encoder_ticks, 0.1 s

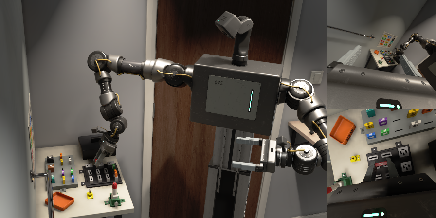R joints 22 95 -81 130 -22 -57 -25, 245 -578 98, 29 -41 -87, -81 -58 0, 30. L joints 51 39 -30 108 -53 24 -99, 524 95 452, 6 -100 -7, -97 -8 23, 110. Torso joints 915. Base. Camera 1714 219 1108, -87 -28 -40, -33 94 5
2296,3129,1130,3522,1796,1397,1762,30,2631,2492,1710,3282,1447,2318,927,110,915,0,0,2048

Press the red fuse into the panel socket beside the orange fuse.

2309,3042,1159,3559,1613,1299,1921,0,2632,2491,1709,3280,1447,2318,926,110,915,0,0,2048
